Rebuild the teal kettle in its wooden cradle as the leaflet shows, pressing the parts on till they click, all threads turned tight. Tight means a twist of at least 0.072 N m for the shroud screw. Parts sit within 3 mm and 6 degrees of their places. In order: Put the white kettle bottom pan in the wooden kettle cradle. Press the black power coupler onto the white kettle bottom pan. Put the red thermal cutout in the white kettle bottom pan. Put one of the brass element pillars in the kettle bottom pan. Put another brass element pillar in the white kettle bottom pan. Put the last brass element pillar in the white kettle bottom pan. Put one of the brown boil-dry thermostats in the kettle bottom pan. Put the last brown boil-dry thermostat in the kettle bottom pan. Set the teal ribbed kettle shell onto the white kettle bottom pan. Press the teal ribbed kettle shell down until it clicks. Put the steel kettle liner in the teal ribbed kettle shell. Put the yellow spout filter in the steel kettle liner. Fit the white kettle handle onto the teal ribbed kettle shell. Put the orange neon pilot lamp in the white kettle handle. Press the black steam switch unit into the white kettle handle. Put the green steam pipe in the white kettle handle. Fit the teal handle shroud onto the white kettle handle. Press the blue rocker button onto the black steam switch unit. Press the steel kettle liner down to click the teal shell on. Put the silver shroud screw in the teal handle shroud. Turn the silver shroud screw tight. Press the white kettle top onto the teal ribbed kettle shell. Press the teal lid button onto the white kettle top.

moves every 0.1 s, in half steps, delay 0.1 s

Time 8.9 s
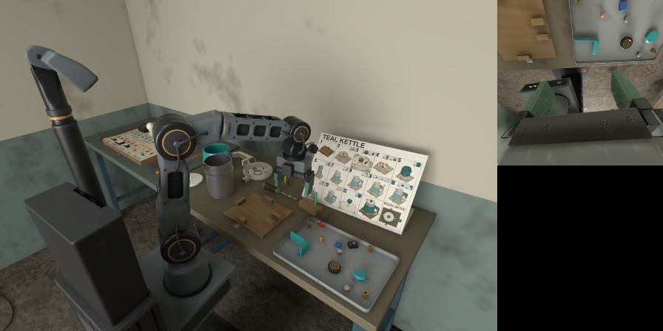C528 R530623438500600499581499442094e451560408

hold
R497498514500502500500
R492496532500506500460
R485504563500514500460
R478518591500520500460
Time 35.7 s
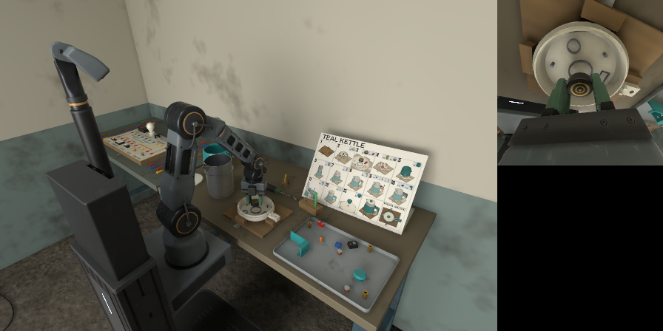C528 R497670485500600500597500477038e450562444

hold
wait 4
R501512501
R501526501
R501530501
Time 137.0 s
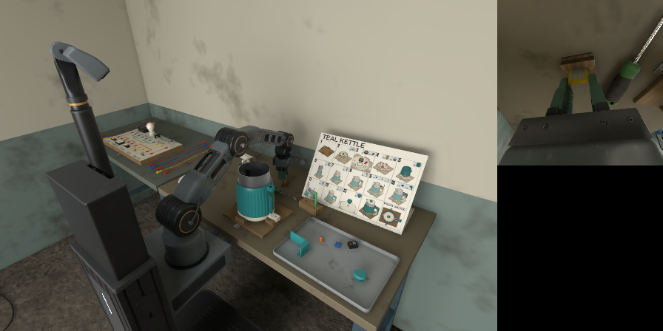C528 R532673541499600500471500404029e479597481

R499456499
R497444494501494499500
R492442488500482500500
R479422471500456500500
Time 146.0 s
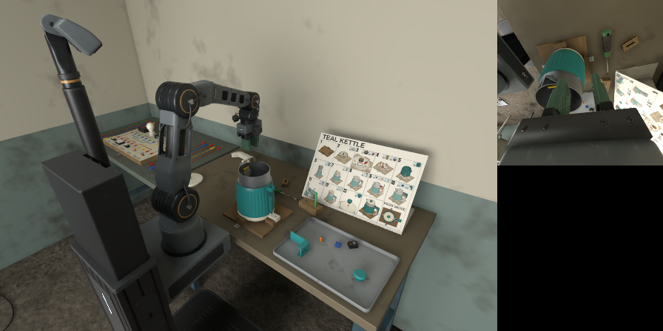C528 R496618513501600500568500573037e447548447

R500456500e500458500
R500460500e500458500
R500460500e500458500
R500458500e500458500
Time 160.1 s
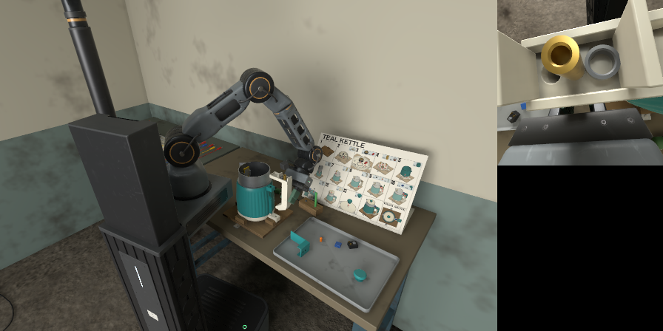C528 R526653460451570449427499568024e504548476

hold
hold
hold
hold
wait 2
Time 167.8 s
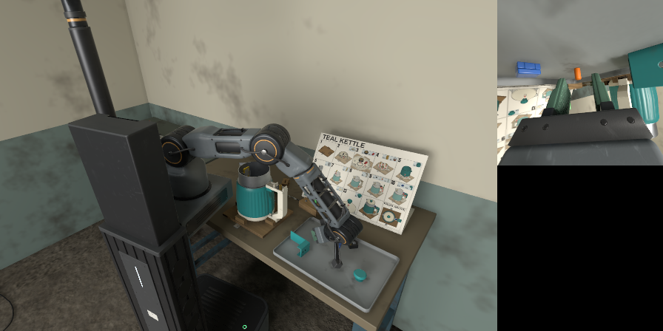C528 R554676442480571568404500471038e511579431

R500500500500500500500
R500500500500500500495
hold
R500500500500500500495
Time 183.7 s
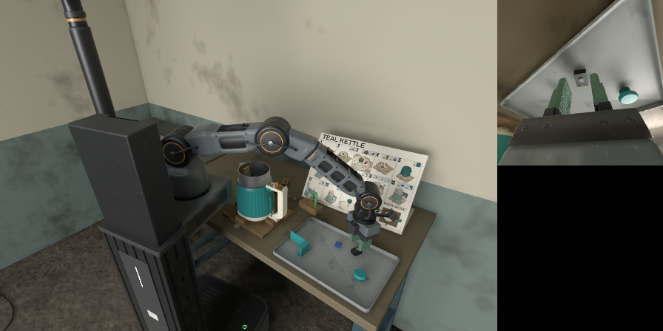C528 R583674424500600500534500406034e515577442

R499534499
R500526500
R500516500
hold
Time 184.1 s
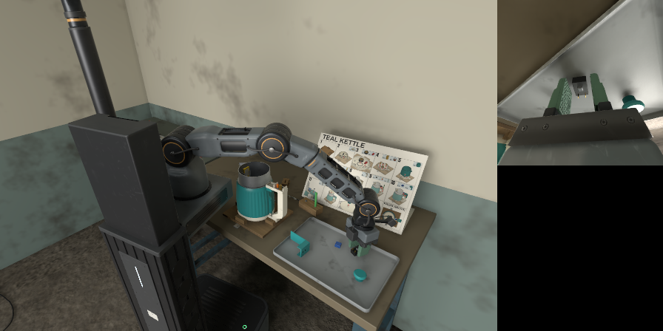C528 R583680424500600500535500406034e515582441

hold
R500498500500500500466
hold
R500500500
hold
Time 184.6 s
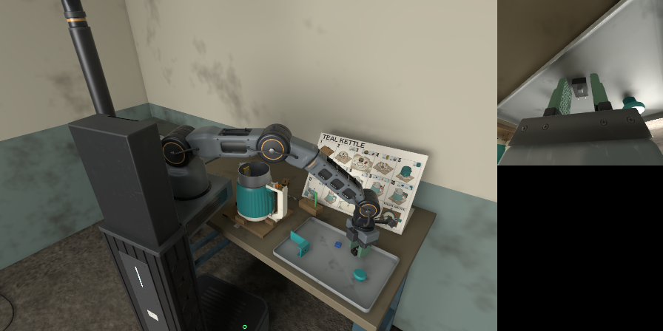C528 R583680424500600500535500406034e515583441

hold
hold
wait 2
R500490500
R499478501
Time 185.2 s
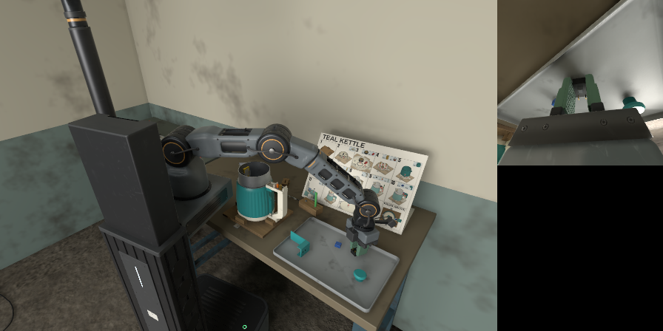C528 R583680424500600500535500406021e515583441

R493462504500496500500
R484450509499488501500
R465428524499470501500
R443412539500452500500
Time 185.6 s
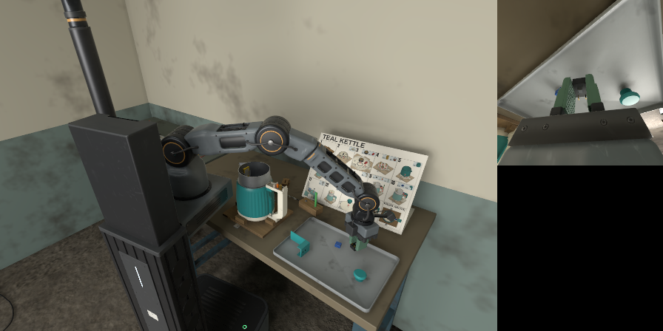C528 R582673425500600500538500408021e514575442

R424410548500440500500
R417416552500434500500
R416424556501430501500
R413428559501428501500
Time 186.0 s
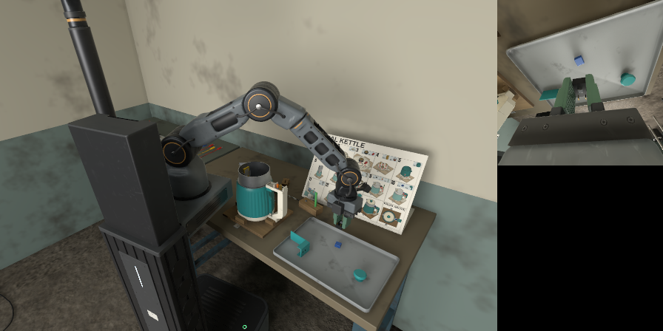C528 R566653436501600500576499435021e502544449

R408432560500426503500
R406436560499424501500
R404440561500422500500
R405444563501420501500
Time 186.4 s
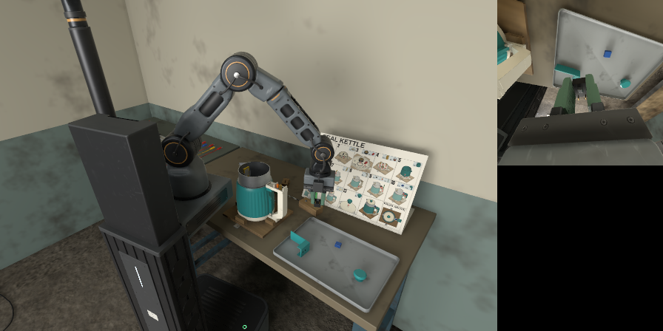C528 R549640447500600499597499477021e490530454

R403448565500418503500
R400456565500416503500
R397470568501416501500
R400484565501418501500
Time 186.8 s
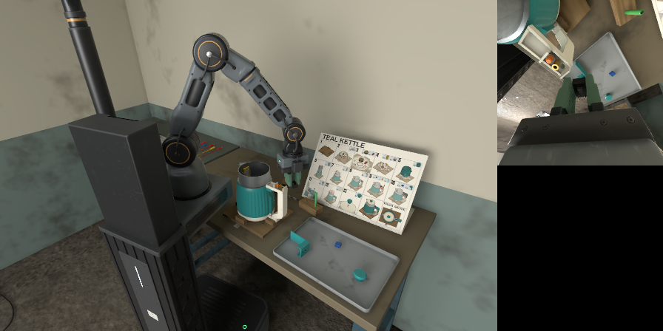C528 R526629462500600499591500542021e466516462

R427510548501440501500
R458528528501464501500
R484524512501484501500
hold
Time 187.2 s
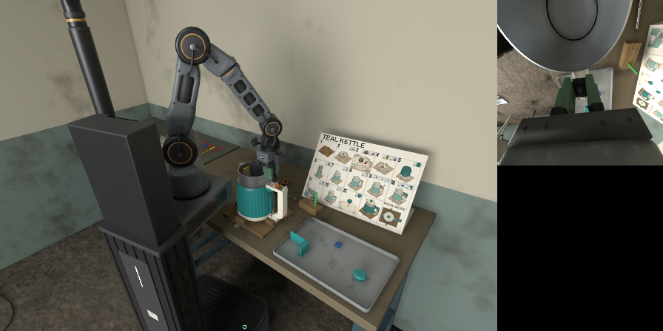C528 R513631471500600500569500572021e461514463

hold
hold
hold
hold
hold
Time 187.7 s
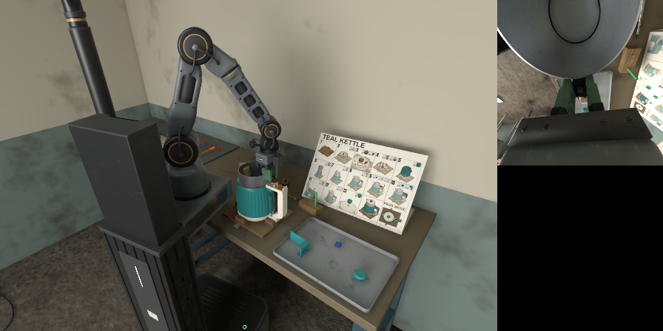C528 R512632471500600500568500573021e462514464

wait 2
R501516499
R503528497
R504526499
R503516500
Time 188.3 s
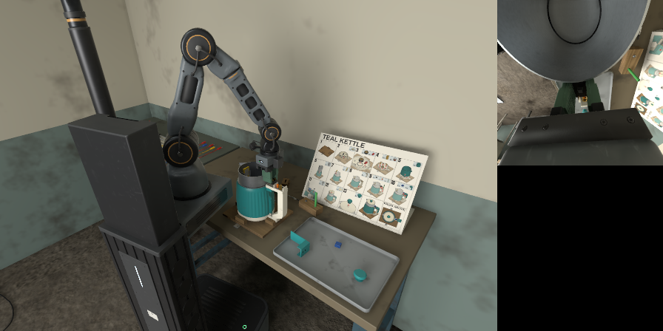C528 R513635471499600500568500573021e465515464

R500508500
hold
hold
hold
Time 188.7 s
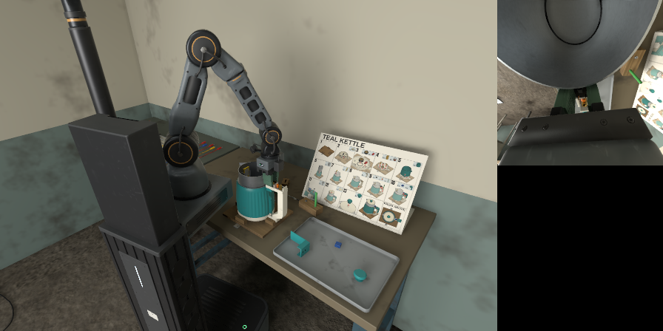C528 R513637471499600500568500573021e467516464

hold
hold
hold
R500502500
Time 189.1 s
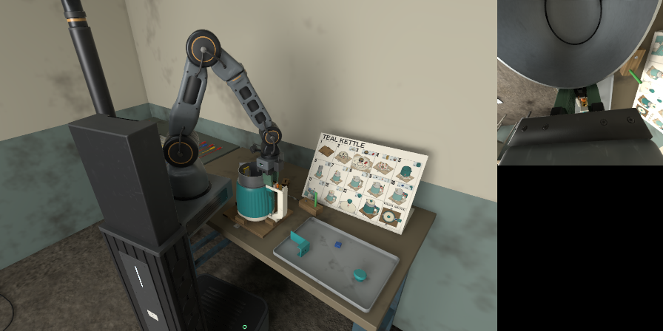C528 R513637471500600500568500573021e467516464

R500506500
R500508500
R499510501
hold
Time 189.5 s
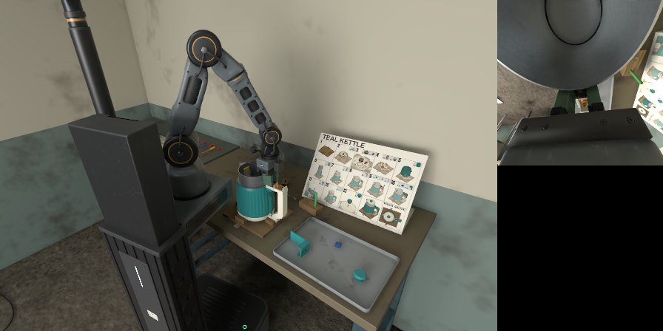C528 R513637471499600500568500573021e467516464

hold
hold
hold
R500506500
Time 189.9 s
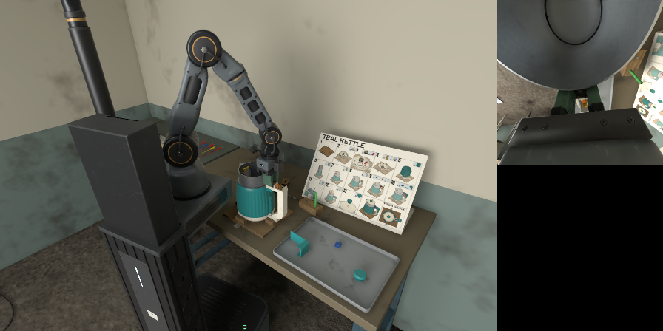C528 R513637471499600500568500573021e468516465

R500502500500498500510
R500502500500498500505
hold
hold
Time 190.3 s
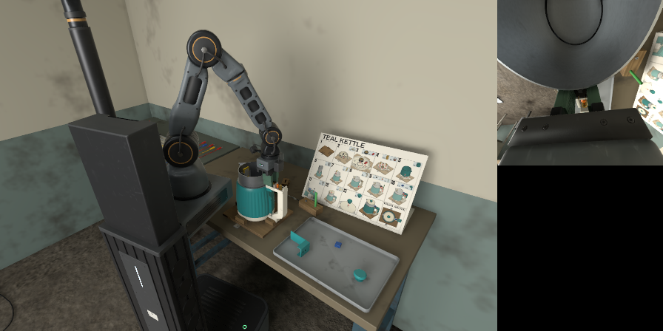C528 R513637471499600500567501574027e468517465

hold
hold
hold
hold
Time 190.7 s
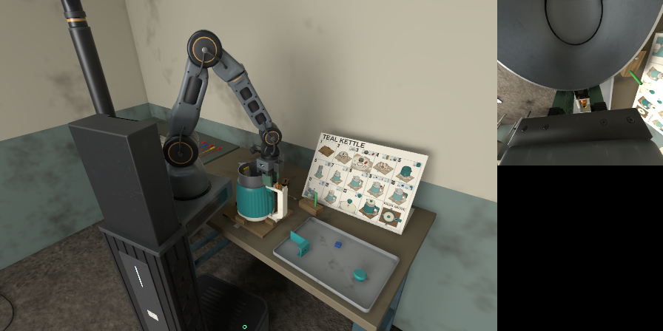C528 R513638471499600500567501574026e468516465

R500490500
R500478500
R500468500
R503464500500502500500
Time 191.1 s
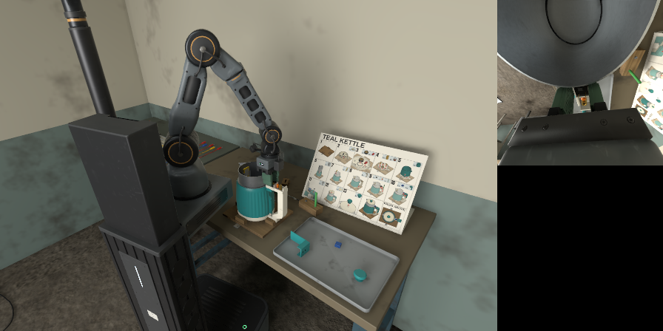C528 R513635471499600500567500574026e466516464

R518468505500504500500
R536480510500508500497
R564504520500516500500
R590522526500524500500
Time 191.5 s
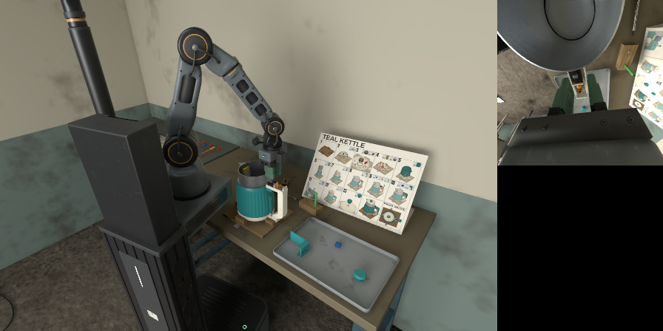C528 R517629472500600500570500572026e463515464

R601536530500526500500
R601544530501524499500
R598550529500524497500
R594554528500524497500
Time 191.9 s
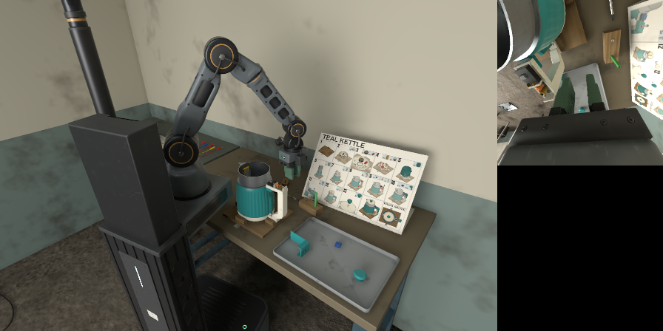C528 R536636477499600500581501559023e481523468

R591560528501524499500
R585564525500522500500
R563558518499516499500
R535546511500508497500
